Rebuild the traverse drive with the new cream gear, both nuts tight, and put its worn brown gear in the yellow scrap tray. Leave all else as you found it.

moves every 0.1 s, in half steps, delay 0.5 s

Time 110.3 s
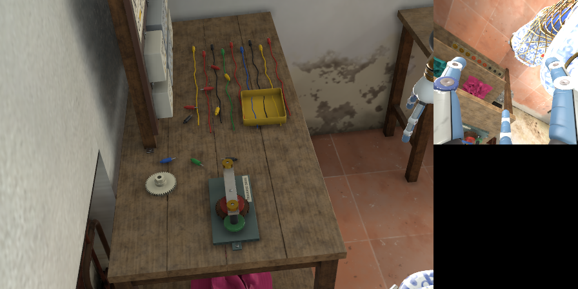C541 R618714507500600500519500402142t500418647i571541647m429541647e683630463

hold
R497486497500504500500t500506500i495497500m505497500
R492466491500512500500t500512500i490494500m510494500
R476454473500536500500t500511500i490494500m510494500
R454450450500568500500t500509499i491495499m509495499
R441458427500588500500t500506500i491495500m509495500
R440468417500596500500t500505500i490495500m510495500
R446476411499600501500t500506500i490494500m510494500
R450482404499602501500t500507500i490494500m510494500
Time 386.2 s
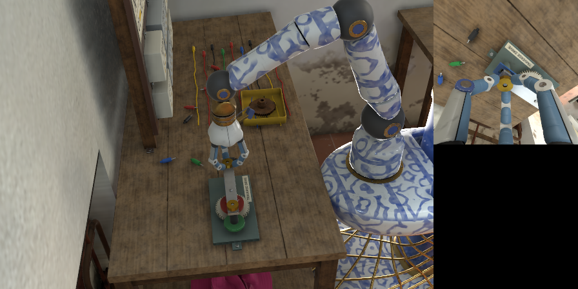C541 R486726492499600500513500401024t500479646i517509645m483510645e561630502

R500498500499622501500
R500498500500620500500
R501498501499622501500e501502480
R501498501499622501500
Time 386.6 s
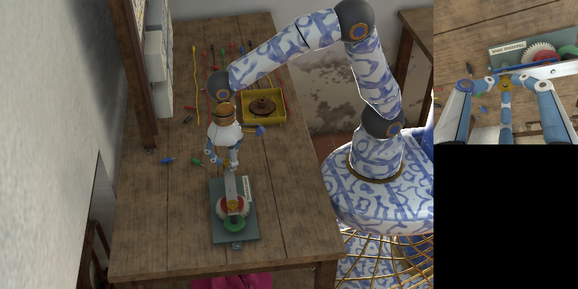C541 R486726492499600501430500428024t500480646i516509645m483511646e561631500

R503498500499620501500
R501500501499620501500
R503498500500622500500
R503498500500622500500
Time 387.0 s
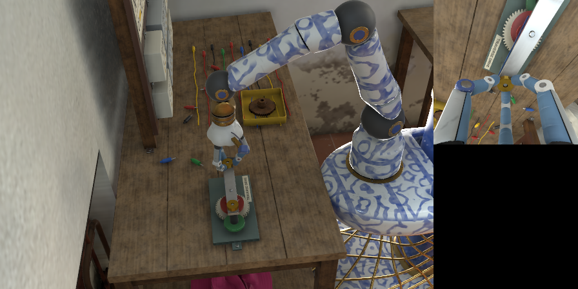C541 R486726492499600501400499510024t500480646i516510645m483510646e561631497

R503500500500622500500
R503498500500622503500
R503498500501622501500
R503498500500622500500
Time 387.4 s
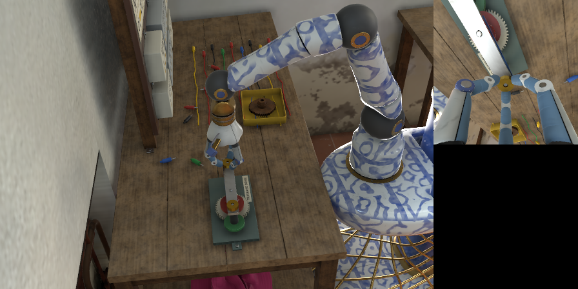C541 R486726492499600500445499584024t500480646i517510646m483510646e561631493

R503500500499620501500e503508470
R503500500499622501500t500507497i490496496m508493496
R503498500500620500500t500501500i500500501m501500500
R501498499t500499500i501501500m499501500e499518452
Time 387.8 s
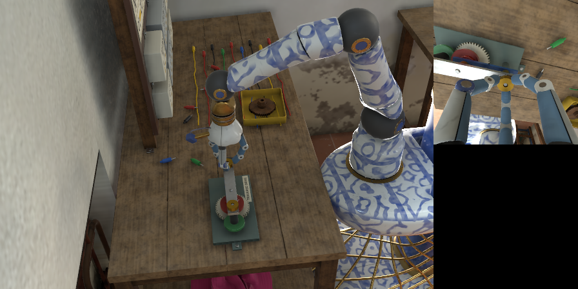C541 R486726492499600500531500595024t500480646i517509646m483510646e562632490

R501500499500476500500i501501500m499501500e498510472
R500500500500406500500t500499499i502502499m498501499
R500500503501384499500t500499499i502501499
R499500499501380499500t500498499i503501499m497502500
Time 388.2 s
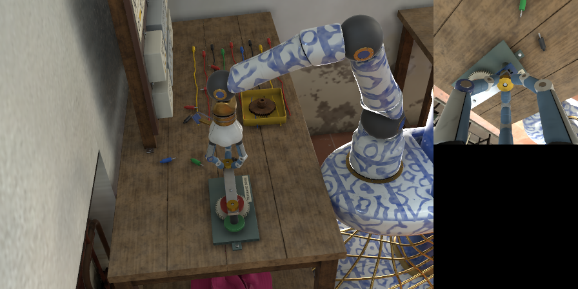C541 R487726492499600500594501535024t500479646i517509646m484510645e562633484

R499500499501382499500t500498500i502501500
R499498501500380500500t500499500i502501500
R500498500500382500500i501501501m498501501
R500500500501384499500t500499501m498501501
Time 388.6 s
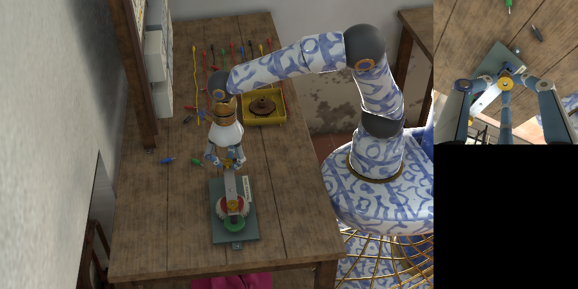C541 R487726492499600500593501536029t500476646i519511646m482511646e562635480

R500500500501382499500i501501501m498501501
R500498500499382499500i501501500m498500500
R500498500499380499500
R500500500501384499500m499500500
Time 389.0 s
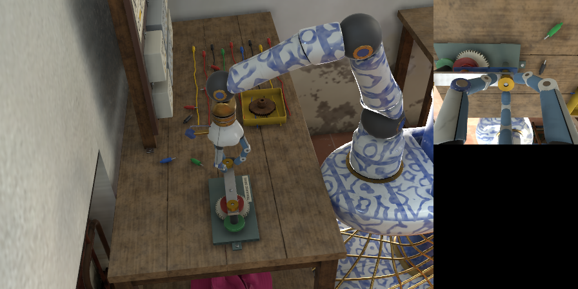C541 R486726492499600501531499595034t500474646i522512646m480513646e562632487

R500500500501382499500
R499500501501382499500
R499500501500382500500
R500500500500382500500
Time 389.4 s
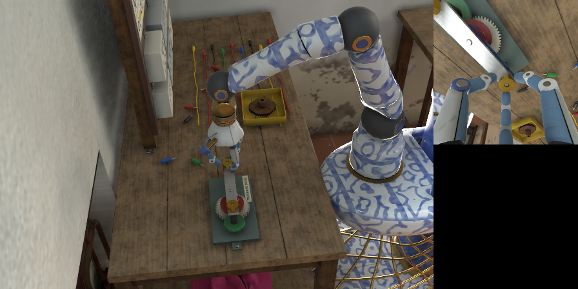C541 R487726492499600501447499585037t500473647i523513647m478513647e562631492

R501498501500380497500
R500498500501382499500
R500500500501382499500
R501500499501382499500t500505500i496498500m504498500
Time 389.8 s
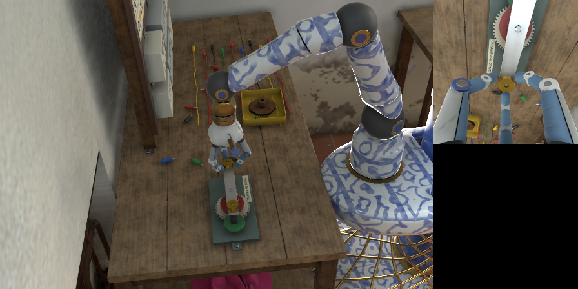C541 R486726492499600501401499514038t500473647i524513646m477513646e561631495

R500500500501380499500
R500500500501406499500t500505500i496498500m504498500
R500500500500454500500t500505500i496498500m504498500
R500500500t500501500i496498500m504498500
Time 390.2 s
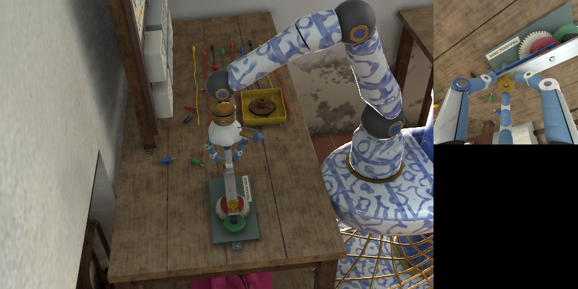C541 R486726492499600501425500433038t500473647i524513646m477513646e561630499

Rt500505497i494497497m506496497
Rt500510495i489494494m512493493
R500500500500526500500t500514494i486492492m516491491
R500498500500572500500t500511495i489494494m513493493
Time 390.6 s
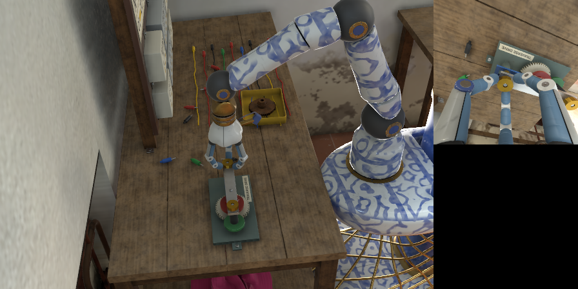C541 R486726492499600501497501400030t500478647i520511646m480512646e561630501

R501498499500606500500m512492494
R501498499499618501500t500511495i488494494m513491493e504502483
R501498499499618501500t500513494i486493493m515490492
R501498499499620501500t500514493i484492491m517488490
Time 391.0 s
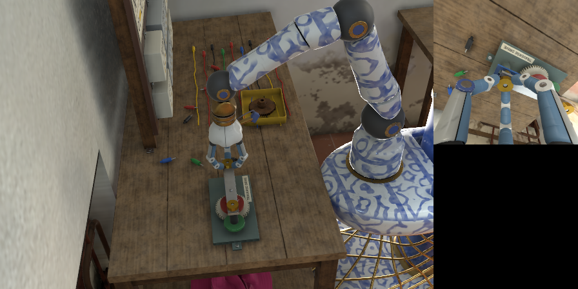C541 R486726492499600501500501400024t500480646i517509645m482510646e561630501

R501498499499618501500t500515493i484491491m518488489
R501498499499618501500
R501498499499610501500
R501498499500590500500
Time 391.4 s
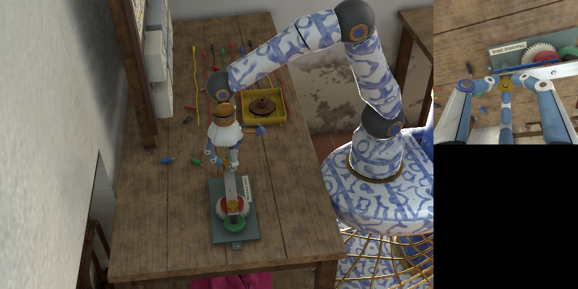C541 R486727492499600501431500428024t500480646i517509645m482511646e561631499

R501498499500568500500
R501498499500548500500
R501498499499538501500
R501498499499534501500t500513494i483490491m517486489
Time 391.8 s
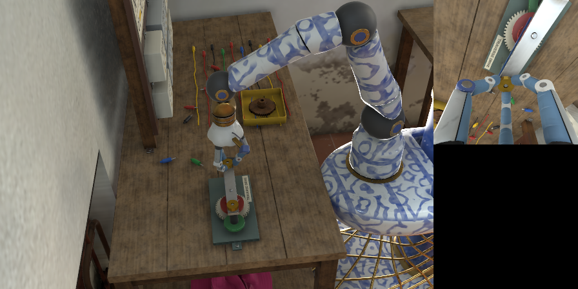C541 R486727492499600501400499506023t500481646i517510645m482511646e561631496

R501498499500534500500
R501498499500534500500
R501498499500534500500
R501498499500532500500
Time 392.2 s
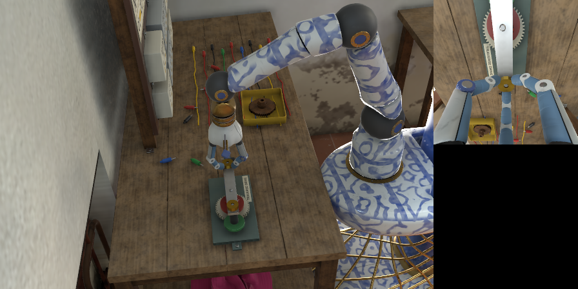C541 R486727492500600501413499550023t500482645i517510645m483512646e561631494

R501498499500532500500
R501498499499534501500e503500489
R501498499499534501500
R501498499500534500500i482491490m517486489
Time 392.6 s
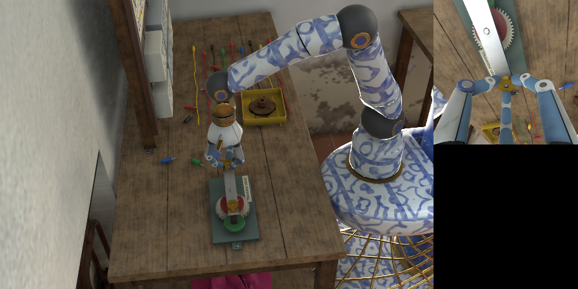C541 R486727492499600501429499571023t500482645i517510646m483511646e561631494

R501498499500534500500
R501498499500534500500
R501498499500534500500
R501498499500534500500
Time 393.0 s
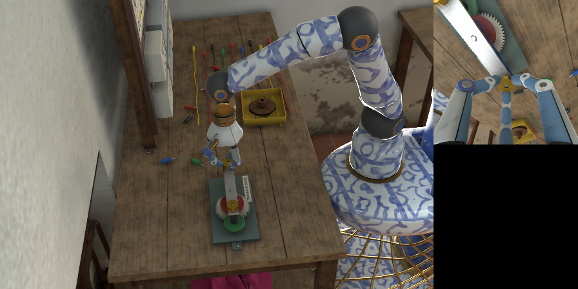C541 R486727492499600500449499586023t500481645i517510646m483511646e562632492

R501498499500532500500
R501498499500532500500
R501498499500534500500
R501498499500534500500
